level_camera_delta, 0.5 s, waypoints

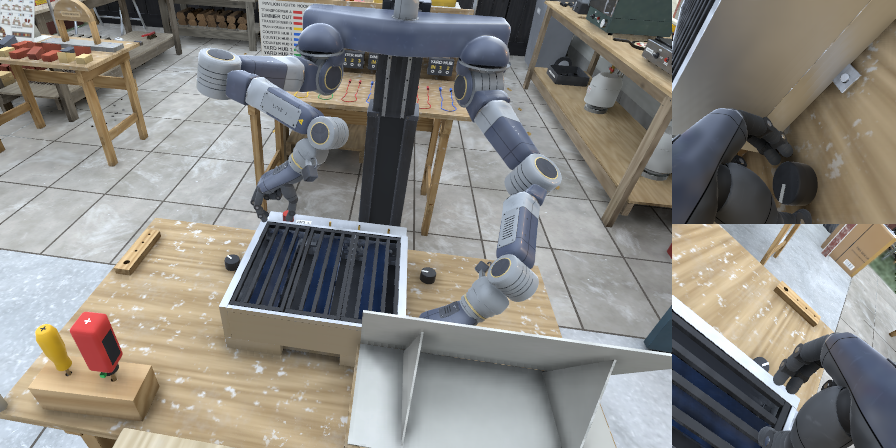R -116 581 787, 0 100 0, -100 0 5, 40, tips 15 19 125, 24 74 125, 6 74 125, -10 40 66, -21 39 59. L 228 740 533, -3 97 -24, 99 0 -13, 52, tips 15 -13 124, 23 -80 125, 6 -80 125, -10 -40 66, -21 -39 59. Base. Camera 761, 2 61 79, 100 -4 0

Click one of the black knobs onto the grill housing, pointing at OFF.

R500500500500500500501t500500499i500500500m500500500r500500500l500500500 L500500500500500500484t500492500i500509500m500509500r500500500l500500500 B500500500
